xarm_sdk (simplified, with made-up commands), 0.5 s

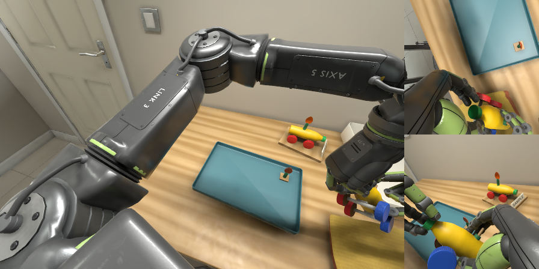R 460 -151 980, -41 65 -64, 85 52 -1, 34, tips 15 21 124, 23 71 125, 6 70 125, -10 43 56, -22 42 51. L 430 -97 1036, 28 -59 -76, 45 -62 65, 28, tips 15 -24 124, 24 -66 126, 6 -69 125, -10 -42 57, -22 -41 51. Base. Camera 88 47 1348, 57 44 -69, 61 -79 0
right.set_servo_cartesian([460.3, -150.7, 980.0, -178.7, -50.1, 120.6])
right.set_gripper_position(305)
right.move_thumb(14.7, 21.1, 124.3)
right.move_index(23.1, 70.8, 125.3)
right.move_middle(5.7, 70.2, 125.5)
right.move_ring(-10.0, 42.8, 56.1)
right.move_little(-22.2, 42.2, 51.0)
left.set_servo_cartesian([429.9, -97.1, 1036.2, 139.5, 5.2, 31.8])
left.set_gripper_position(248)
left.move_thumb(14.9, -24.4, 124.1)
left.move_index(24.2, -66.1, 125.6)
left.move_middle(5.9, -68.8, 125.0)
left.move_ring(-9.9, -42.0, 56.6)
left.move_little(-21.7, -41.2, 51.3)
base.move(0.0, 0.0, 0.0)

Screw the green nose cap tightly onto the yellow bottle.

right.set_servo_cartesian([460.5, -150.5, 979.9, -178.6, -50.0, 120.5])
right.set_gripper_position(173)
right.move_thumb(18.6, 49.3, 116.2)
right.move_index(22.6, 56.6, 122.2)
right.move_middle(6.0, 56.7, 120.8)
right.move_ring(-10.2, 42.2, 56.0)
right.move_little(-21.9, 42.2, 50.9)
left.set_servo_cartesian([427.0, -96.3, 1034.1, 160.9, 40.2, 88.3])
left.set_gripper_position(413)
left.move_thumb(14.9, -16.4, 124.1)
left.move_index(24.2, -77.7, 125.4)
left.move_middle(5.8, -77.7, 124.9)
left.move_ring(-9.9, -41.0, 62.9)
left.move_little(-21.9, -39.8, 56.9)
base.move(0.0, 0.1, 0.0)
